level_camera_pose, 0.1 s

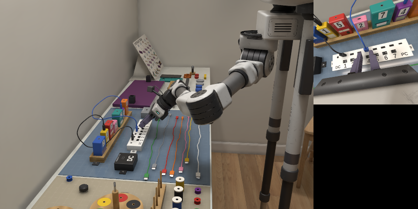R -70 556 1279, -70 71 10, 15 1 99, 20. Base. Camera 1381, -1 34 94, 100 2 0
R483639570430571510515501599020 B500500500

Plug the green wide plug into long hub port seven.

R484636566435576509522507597024
